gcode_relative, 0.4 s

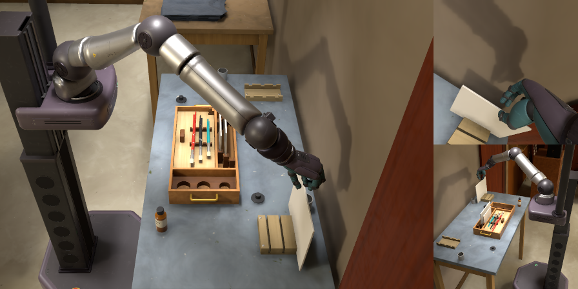R 713 -344 222, 10 1 -99, 99 -1 10, 15, tips 15 32 124, 24 62 125, 6 62 125, -10 40 66, -22 40 59. Base. Camera 446 -1165 1108, 3 74 -67, 100 -2 2

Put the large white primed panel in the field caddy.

G91 G1 X1.2 Y-3.2 Z-8.3 A-0.1 B-0.1 C0.2 S14.9
